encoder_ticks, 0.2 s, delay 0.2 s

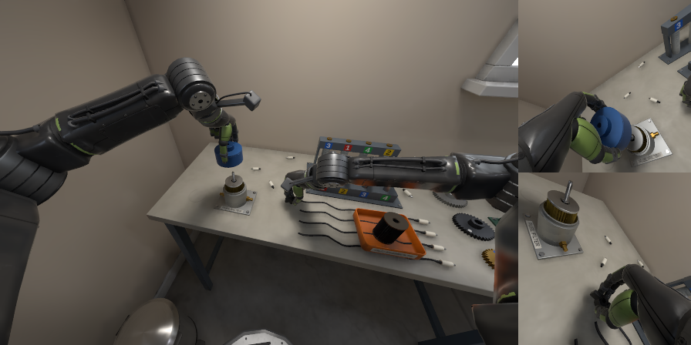R joints 101 52 -108 119 58 -58 63, 482 -162 894, -1 0 -100, 96 26 -1, 14, tips 15 30 124, 24 58 125, 7 59 125, -10 43 56, -22 42 51. L joints 100 24 -77 93 70 -86 55, 538 32 1064, 0 0 -100, -97 23 0, 72, tips 15 -5 125, 24 -91 126, 6 -92 125, -10 -42 56, -22 -42 51. Torso joints 358. Base. Head -6 40. Camera 107 -10 1336, 76 -8 -65, -10 -99 0
3196,2636,817,3399,2713,1392,2769,14,15,30,124,24,58,125,7,59,125,-10,43,56,-22,42,51,3188,2323,1172,3111,2841,1072,2675,72,15,-5,125,24,-91,126,6,-92,125,-10,-42,56,-22,-42,51,358,0,0,2048,1980,2504

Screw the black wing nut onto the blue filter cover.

3198,2637,818,3400,2715,1391,2768,0,15,42,120,23,53,123,6,53,122,-11,43,56,-22,42,51,3136,2343,1114,3177,2784,1126,2740,57,16,-27,123,23,-81,126,6,-80,124,-10,-42,57,-21,-41,51,357,0,0,2048,1980,2504
